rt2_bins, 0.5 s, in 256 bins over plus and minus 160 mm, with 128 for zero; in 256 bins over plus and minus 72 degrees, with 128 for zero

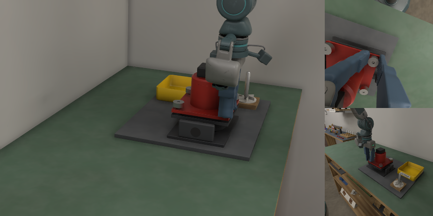R 505 151 88, 0 1 -100, -30 95 1, 25. Camera 40 1086 488, 53 -77 -36, -82 -58 4

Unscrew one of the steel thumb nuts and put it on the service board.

0 133 134 127 128 128 74 142
